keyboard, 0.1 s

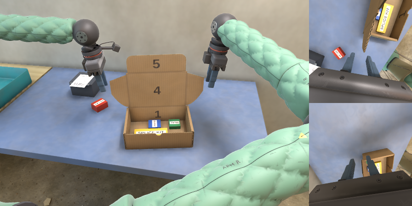R 196 482 819, -14 99 -2, 2 -2 -100, 35. L -210 484 813, 14 99 -1, 2 -1 -100, 35. Camera 1466, -2 57 82, 100 3 0

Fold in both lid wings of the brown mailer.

R> a5 L> d5
